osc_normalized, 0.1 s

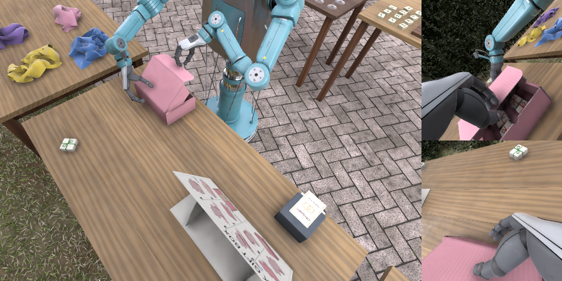R 582 -43 873, -43 76 -49, 73 -2 -68, 62, tips 17 8 125, 21 85 125, 4 86 125. L 392 -9 957, 29 -9 -95, -91 29 -31, 12, tips 15 -33 124, 21 -61 125, 4 -60 125. Base. Camera 948 681 1669, -42 -36 -83, -71 71 4

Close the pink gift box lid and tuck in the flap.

[-0.001, -0.003, 0.001, 0.000, 0.000, 0.000, -0.30, 0.000, 0.000, 0.000, 0.000, 0.000, 0.000, 0.000, 0.000, 0.000, -0.002, 0.001, -0.046, 0.006, -0.013, 0.000, 0.73, 0.000, 0.000, 0.000, 0.000, 0.000, 0.000, 0.000, 0.000, 0.000, 0.000, 0.000, 0.000]
